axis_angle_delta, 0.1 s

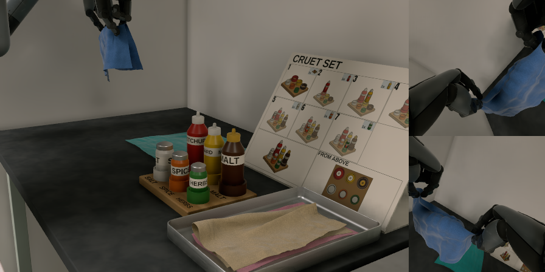R 493 -22 312, 23 2 -97, 89 -41 20, 0, tips 16 41 122, 24 53 123, 6 45 63, -14 43 56. L 585 132 313, 25 2 -97, -83 51 -20, 0, tips 16 -39 122, 24 -54 123, 6 -45 63, -14 -43 56. Base. Camera -365 -905 390, 78 56 -28, 58 -81 1

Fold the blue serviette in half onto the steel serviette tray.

right position: -0.1 0.0 0.0; thumb: 0.3 1.5 -0.6; index: -0.1 -1.4 -0.6; middle: 0.0 0.0 0.0; ring: 0.0 0.0 0.0
left position: -0.1 0.0 0.1; thumb: 0.1 -0.6 -0.2; index: 0.0 0.5 -0.2; middle: 0.0 0.0 0.0; ring: 0.0 0.1 0.0
